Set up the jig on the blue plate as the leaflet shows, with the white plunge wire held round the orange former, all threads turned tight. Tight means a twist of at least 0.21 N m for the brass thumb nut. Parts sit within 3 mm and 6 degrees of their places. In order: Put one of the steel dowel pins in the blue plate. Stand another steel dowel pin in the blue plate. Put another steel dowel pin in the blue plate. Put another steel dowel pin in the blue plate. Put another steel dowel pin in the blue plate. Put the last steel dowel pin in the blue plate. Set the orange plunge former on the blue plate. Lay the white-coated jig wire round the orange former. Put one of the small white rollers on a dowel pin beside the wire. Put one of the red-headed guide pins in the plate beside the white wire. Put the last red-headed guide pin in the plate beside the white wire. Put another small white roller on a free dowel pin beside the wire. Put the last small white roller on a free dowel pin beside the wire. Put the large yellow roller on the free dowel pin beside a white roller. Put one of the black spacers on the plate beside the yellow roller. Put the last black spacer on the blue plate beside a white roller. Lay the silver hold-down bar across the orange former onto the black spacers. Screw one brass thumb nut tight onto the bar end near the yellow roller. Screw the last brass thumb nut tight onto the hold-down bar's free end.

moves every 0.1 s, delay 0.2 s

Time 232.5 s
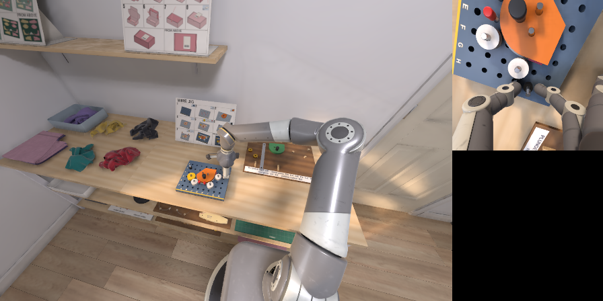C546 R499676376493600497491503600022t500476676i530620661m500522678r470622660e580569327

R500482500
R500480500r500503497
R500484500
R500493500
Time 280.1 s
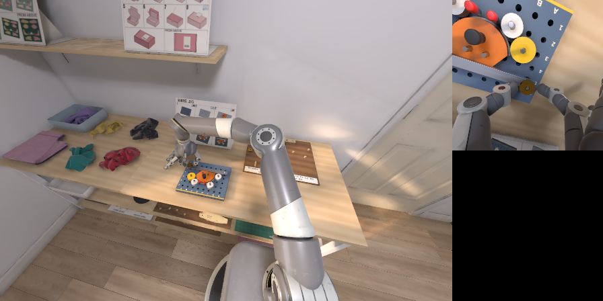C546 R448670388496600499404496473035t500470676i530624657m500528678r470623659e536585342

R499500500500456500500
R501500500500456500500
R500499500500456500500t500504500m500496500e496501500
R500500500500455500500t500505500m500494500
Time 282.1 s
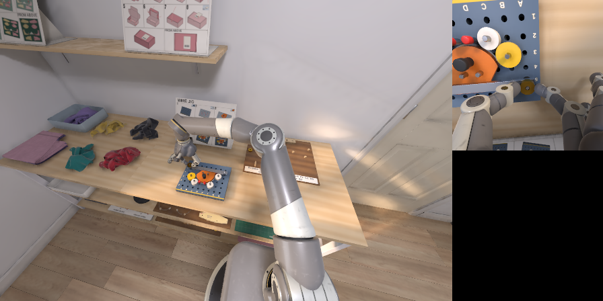C546 R447670388497600502413497550024t500475676i530611667m500523678r470611667e536583341

R501500500500547500500
R501500500500546500500
R500500500500547500500e497500500
R500500500500548500500
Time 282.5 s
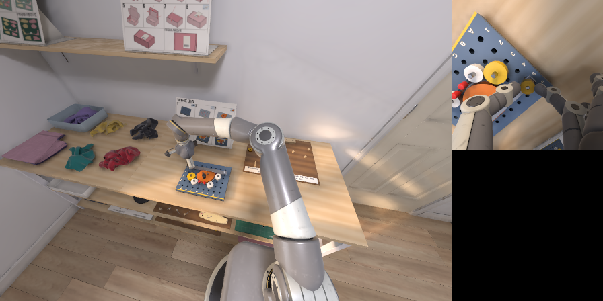C546 R448669388499600503476497597024t500475676i530611667m500523678r470611667e534582340

R500500500500549500500
R500500500501549500500e496500499
R501500500500548500500
R501500500500548500500
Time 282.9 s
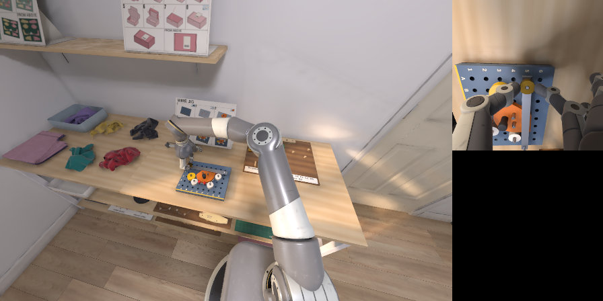C546 R448669388502600503549496587024t500475676i530611667m500522678r470611667e532582340

R500500500500549500500e496501500
R500500500500550500500
R500500500500550500500t500502499m500498499e497501500
R500500500500550500500t500501500m500499500
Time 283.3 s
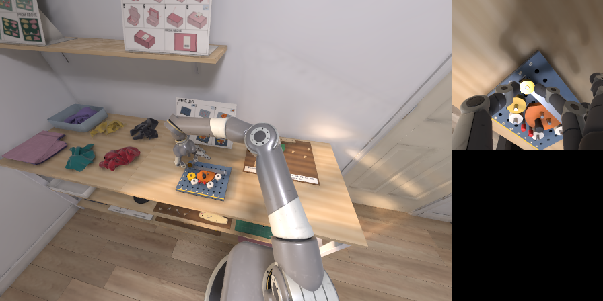C546 R448670388503600501596497529024t500474676i530611667m500522678r470611667e530582340

R500500500500537500500t500499500m500501500
R501500500500499500500t500497500m500503500e500500500
R501500500500465500500t500496500m500504500e503501501
R500500500500451500500t500496500m500504500
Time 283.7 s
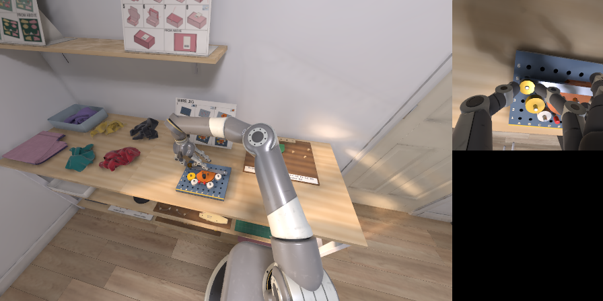C546 R448670388503600500600497496027t500473676i530611667m500523678r470611667e530582340

R500499500501449500500i500502499m500504500r500502499e504500501
R500499499501450500500t500499500i500507495m500502500r500507495
R501500500500450500500i500510493r500510493
R500500500500451500500i500509493r500509493e504500501
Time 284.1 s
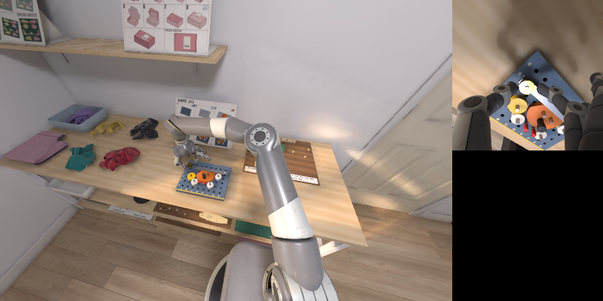C546 R448670388503600503575496566035t500470676i530614666m500528678r470614666e532582340

R500500500500452500500i500506495r500506495
R500500500500452500500r500503497e505502502
R500499500500451500500i500504496r500502498
R500500500500452500500r500504497
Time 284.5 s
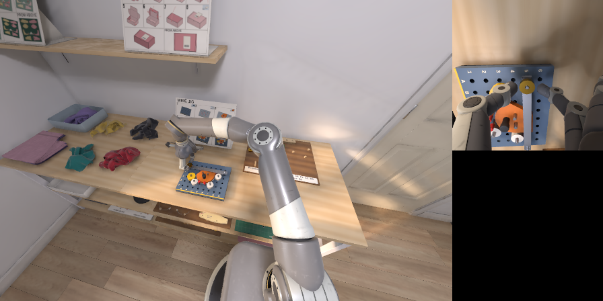C546 R448670388500600504509496600035t500470676i530621660m500528678r470622659e534582340

R501500500500453500500e504503502
R501500500500453500500i500505496r500502498
R501500500500454500500
R500500500500454499500i500503497e501505502
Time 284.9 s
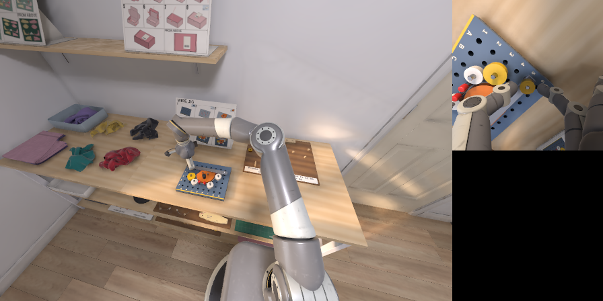C546 R448670388497600503433496574035t500470676i530624658m500528678r470625657e536583341

R500500500500454499500
R500500500500455500500
R500499500500456500500
R500499500500456500500e499504501
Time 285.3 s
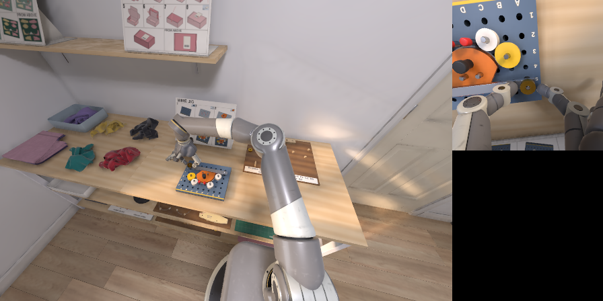C546 R448670388496600501402496521035t500470676i530625656m500528678r470625657e536584341

R500500500500456500500
R500500500500456500500
R500499500500455500500e496502501
R500500500500455499500
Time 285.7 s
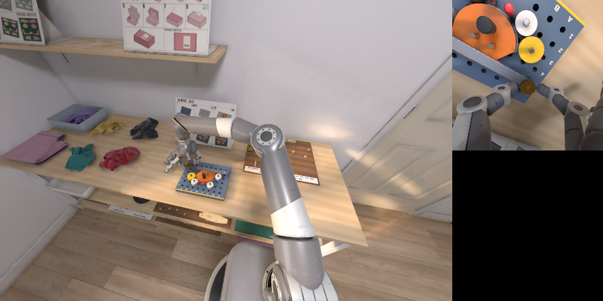C546 R448669388496600498411496454035t500470676i530625656m500528678r470625657e535584341

R500501501500456500500
R500500500500456500500t500505500m500494500e496503501
R500500500500455500500
R500500500500455500500t500505500m500494500
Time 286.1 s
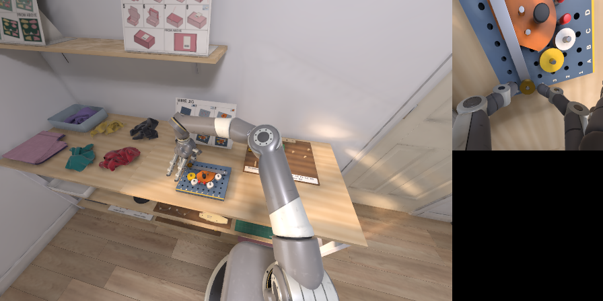C546 R448670388499600496469496405030t500472676i530625656m500525678r470625657e534586342

R500500500500470500500t500505500m500499500
R500500500500489500500t500502499i500498502m500496498r500498501
Ri500493506m500495498r500494505
Rt500502499i500493506m500493498r500493506
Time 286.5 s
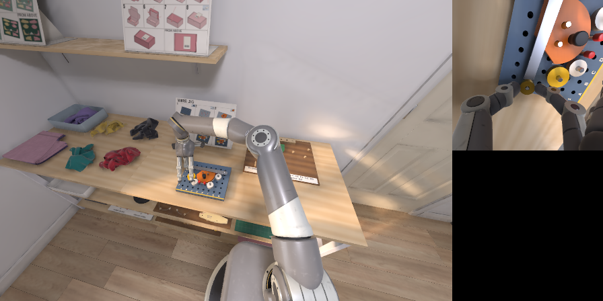C546 R448670388500600496505496400025t500475676i530625657m500523678r470624658e532585341

R500499500500501500500i500493506m500494499r500494505
R500499500500516500500i500493505m500495499r500493506e502503501
R500500500500535500500r500494504
R501500500500544500500t500503500r500496503
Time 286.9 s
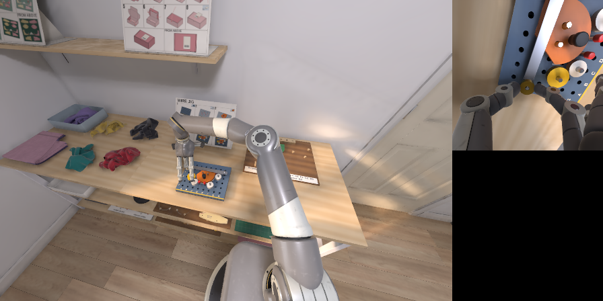C546 R447669388499600496487496401023t500475676i530615665m500521678r470615665e532585342

R501500500500545500500i500497502e505499501
R501500500500545500500r500498501
R501500500500545500500e504500501
R500500500500545500500
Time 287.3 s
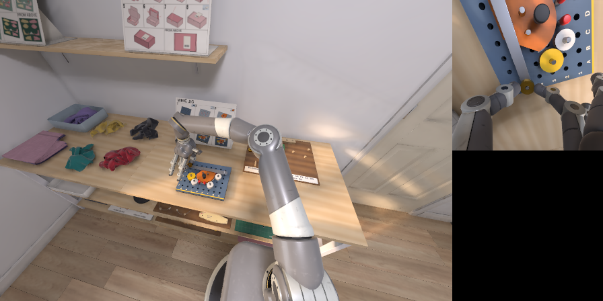C546 R448669388497600497433496426023t500475676i530612667m500522678r470612667e534585342

R500501500500545500500
R501500500500544500500e503499500
R501500500500544500500
R501500500500545500500
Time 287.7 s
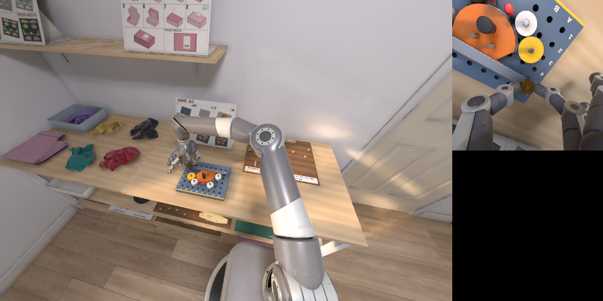C546 R448669388497600500401497486023t500475676i530611668m500522678r470610668e536584342

R500500500500545500500e501499500
R500501500500545500500
R501501500500546500500
R500500500500546500500e499499499
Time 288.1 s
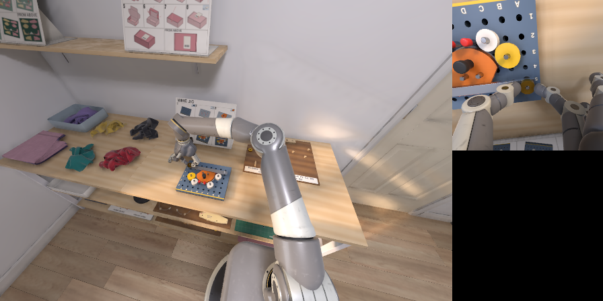C546 R447670388497600502415496553023t500476676i530611668m500522678r470610668e536583341

R501500500500547500500
R501500500500547500500
R500500500500548500500e497499499
R500500500500548500500
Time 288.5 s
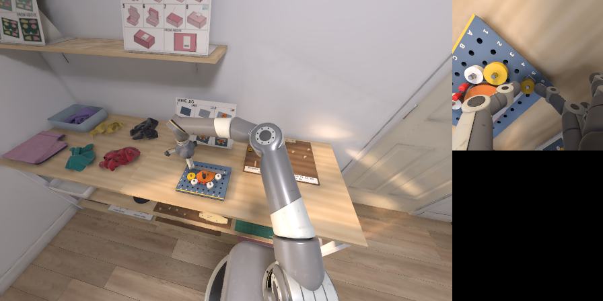C546 R448669388499600503471496596023t500476676i530611668m500522678r470610668e534582340

R501501500500548500500e496501500
R500500500500549500500
R500500500500549500500
R500500500500548500500e496501500
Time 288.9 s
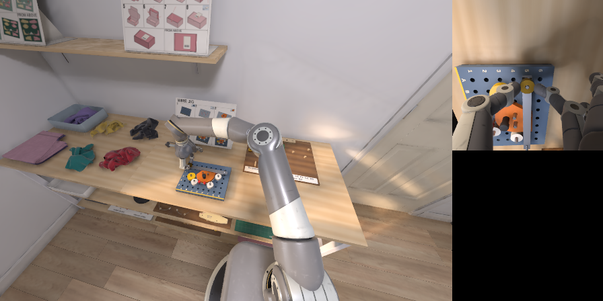C546 R448669388502600503544497590023t500475676i530611668m500521678r470610668e532582340

R500500500500549500500
R500501500500550500500t500503499m500496499
R500500500501550500500t500502499m500498499e497502500
R500500500500550500500t500500499m500501500
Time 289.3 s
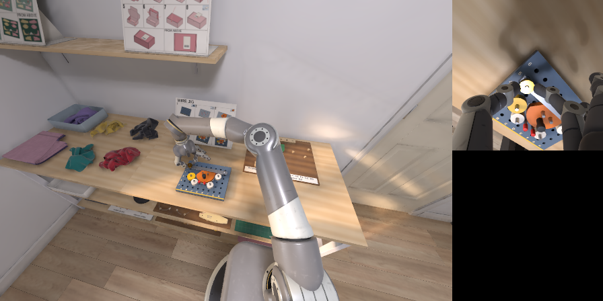C546 R448670388503600501597497525023t500475676i530611668m500521678r470610668e530582340

R501500500500530500500t500498500m500502500
R501500500500490500500t500497500m500503500
R500500500500461500500t500496500m500504500e502500501
R500500500500451500500t500495500i500504497m500505500r500505497
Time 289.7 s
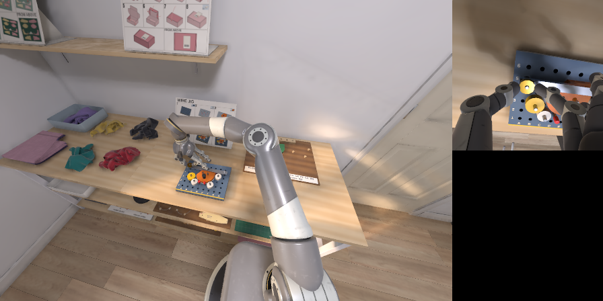C546 R448669388503600500600497500026t500473676i530611668m500523678r470610668e530582340

R500500500500449500500t500497500i500509494r500509493e504500501
R500500500500450500500i500511492r500510492
R500500500500451500500i500508493r500509493
R500500499500451500500i500504496e506501501
